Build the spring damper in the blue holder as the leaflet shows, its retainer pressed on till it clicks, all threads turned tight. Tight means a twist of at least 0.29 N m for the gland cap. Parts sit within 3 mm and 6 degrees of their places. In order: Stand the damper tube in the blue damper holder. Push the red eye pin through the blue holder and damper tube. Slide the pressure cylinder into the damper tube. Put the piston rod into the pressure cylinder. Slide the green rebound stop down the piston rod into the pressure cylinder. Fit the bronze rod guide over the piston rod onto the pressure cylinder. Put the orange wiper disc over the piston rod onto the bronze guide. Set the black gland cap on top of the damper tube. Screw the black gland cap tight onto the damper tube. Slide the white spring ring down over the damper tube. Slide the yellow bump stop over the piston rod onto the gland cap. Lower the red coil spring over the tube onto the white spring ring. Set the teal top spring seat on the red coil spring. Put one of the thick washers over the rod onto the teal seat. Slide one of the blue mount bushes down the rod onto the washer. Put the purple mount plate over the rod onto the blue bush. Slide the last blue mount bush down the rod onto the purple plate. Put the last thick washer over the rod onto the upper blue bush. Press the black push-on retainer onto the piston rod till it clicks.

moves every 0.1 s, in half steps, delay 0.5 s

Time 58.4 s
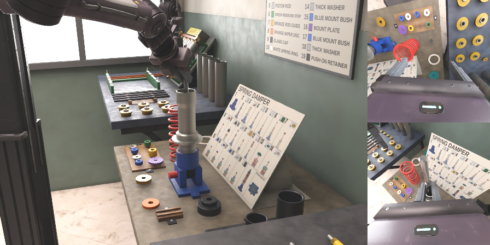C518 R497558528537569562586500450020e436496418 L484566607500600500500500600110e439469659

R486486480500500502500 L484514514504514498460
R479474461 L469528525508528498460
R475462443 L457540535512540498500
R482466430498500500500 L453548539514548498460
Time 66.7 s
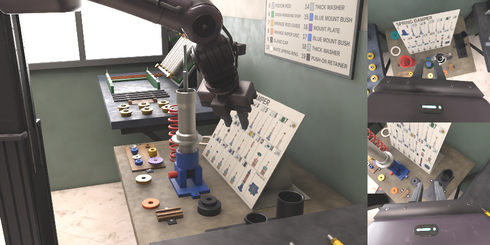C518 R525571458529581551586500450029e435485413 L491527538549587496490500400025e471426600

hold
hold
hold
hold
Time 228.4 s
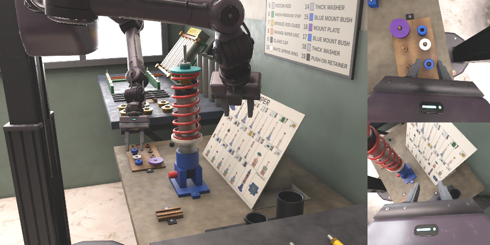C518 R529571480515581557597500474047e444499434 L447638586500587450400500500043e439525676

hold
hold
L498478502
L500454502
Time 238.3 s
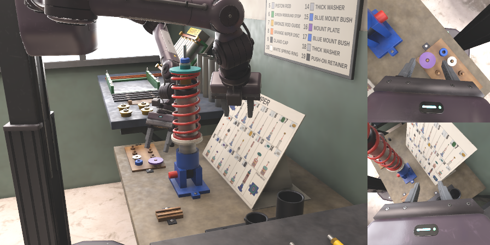C518 R529571480515581557597500474047e444498434 L468630567475587457413500550069e467523653

L492538484
L494532488500500498500
L494520496
hold
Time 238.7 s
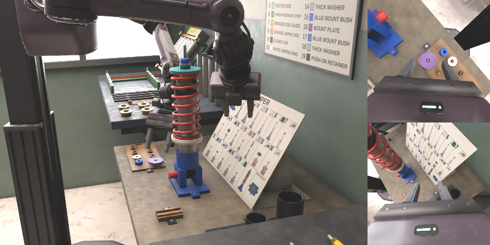C518 R529571480515581557597500474047e444498434 L468631566475587457413500550069e467524652

hold
L498498502498500500472
hold
L498498500500500500500
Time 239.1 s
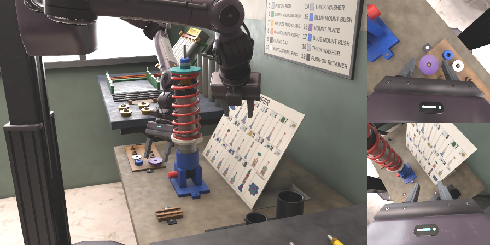C518 R529571480515581557597500474047e444498434 L467639563475587457413500550069e467529648

hold
hold
hold
hold
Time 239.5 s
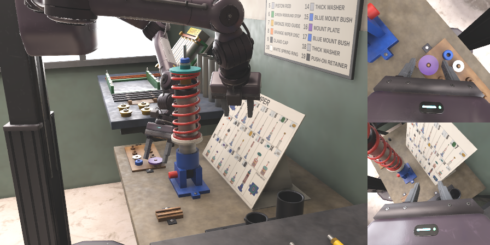C518 R529571480515581557597500474047e444498434 L467639563475586456413500550067e467529648

hold
L498478502
L498454502
L502432498500496500500
L504418494500492500500
L508408486500490500500
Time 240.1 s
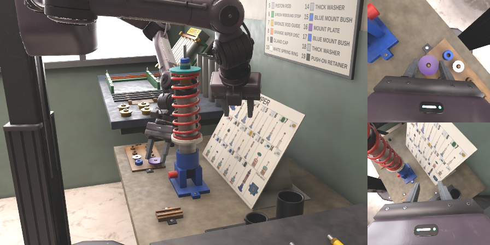C518 R529571480515581557597500474047e444498434 L467638563475587457413500550053e467529648

L512402482500490500500e510456514
L514400480500488500500e512454510
L515400478500488500500
L512400480500490500500
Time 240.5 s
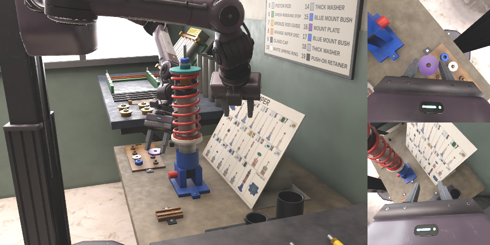C518 R529571480515581557597500474047e444498434 L468625562477587456412500547053e467522653

L514400480498490500500
L514400480498488502500
L514400480500488502500
L514402480500490500500
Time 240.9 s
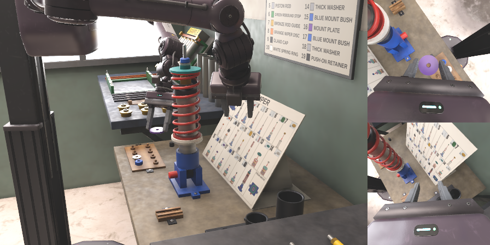C518 R529571480515581557597500474047e444499434 L471603558481587454408500539053e469512657

L515400478500490500500
L512400480500488500500
L512400480500488500500e512448488
L512400480500490500500
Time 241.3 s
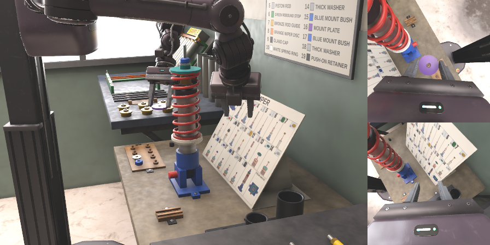C518 R529571480515581557597500474047e444499434 L475580553485587453405500531053e470504657

L514400480500488500500
L517402478498488500500
L519404472498488500500
L529416461500486500500
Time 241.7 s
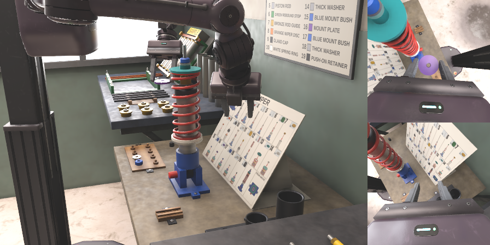C518 R529571480515581557597500474047e444499434 L478558548489587452402500522053e473493655

L539434445500486500500
L546464435500486498500
L548490435500488498500
L537504451498492500500
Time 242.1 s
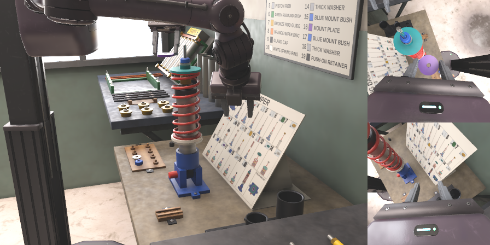C518 R529571480515581557597500474047e444499434 L482536543493587450401500513053e475483650

L525508469498494498500
L510504486
L500500500
hold
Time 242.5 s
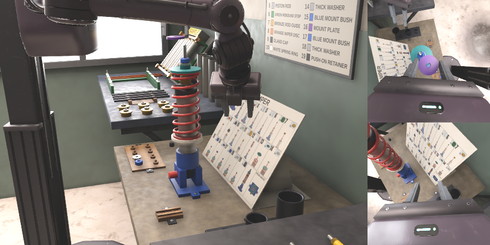C518 R529571480515581557597500474047e444499434 L492528529498587451400500503053e480476636

hold
hold
hold
hold
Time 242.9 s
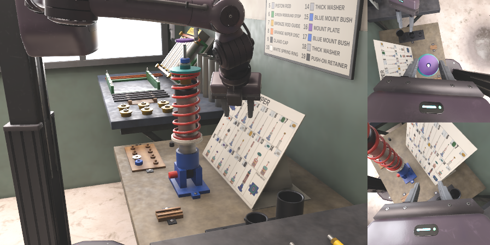C518 R529571480515581557597500474047e444499434 L496529524500587450400500500053e481477631

hold
hold
hold
hold
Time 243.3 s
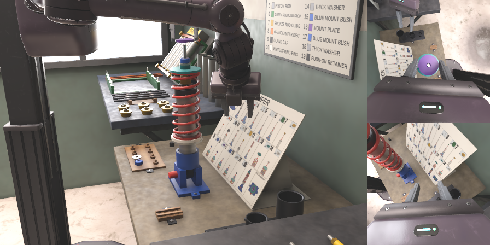C518 R529571480515581557597500474047e444499434 L496529524500587450400500500053e481477631

hold
L496498504
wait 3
L496508502
L496518502500500502500
L496530502
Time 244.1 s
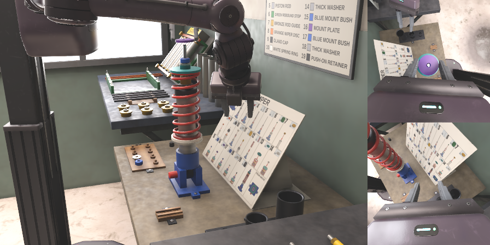C518 R529571480515581557597500474047e444499434 L496529524500587450400500500053e481477632

L498538502
L496538502
L496532504
L496518504
